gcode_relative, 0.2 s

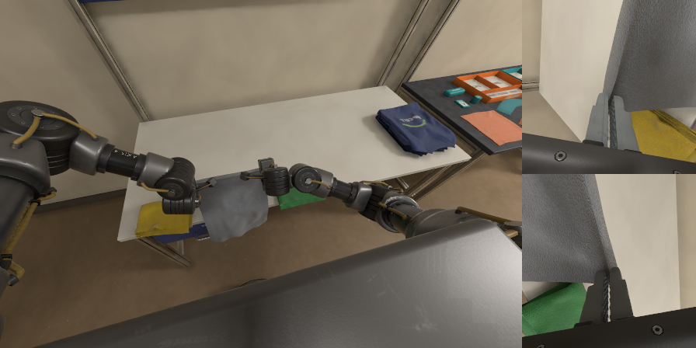R 544 -133 1010, 71 0 -70, 70 0 71, 5. L 545 132 1010, 71 0 -70, -70 0 -71, 5. Base. Head -14 54. Camera 118 -18 1604, 56 -14 -81, -25 -97 0

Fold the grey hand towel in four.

T1 G91 G1 X0.0 Y0.0 Z0.0 A0.0 B0.0 C0.0 S5.3
T2 G91 G1 X0.0 Y0.0 Z0.0 A0.0 B0.0 C0.0 S5.4
M100 (base) 59.7 0.0 -0.1
